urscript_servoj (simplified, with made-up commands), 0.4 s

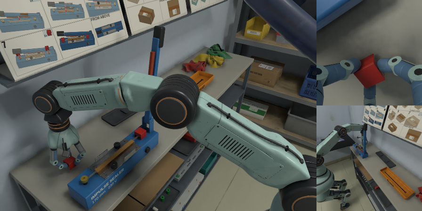R joints -20 45 49 -4 75 -9, 600 218 886, 0 0 -100, 87 49 0, 29, tips 0 -22 147, 18 10 146, -22 14 147. Torso joints 165. Base. Camera 51 498 1489, 47 -68 -57, -82 -58 1
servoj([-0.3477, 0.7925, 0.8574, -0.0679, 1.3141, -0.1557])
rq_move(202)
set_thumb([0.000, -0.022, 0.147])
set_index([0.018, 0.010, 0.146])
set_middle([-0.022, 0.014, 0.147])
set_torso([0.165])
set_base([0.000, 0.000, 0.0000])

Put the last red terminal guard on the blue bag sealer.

servoj([-0.3486, 0.7890, 0.8411, -0.0677, 1.3354, -0.1562])
rq_move(229)
set_thumb([0.000, -0.008, 0.141])
set_index([0.005, 0.003, 0.139])
set_middle([-0.005, 0.003, 0.139])
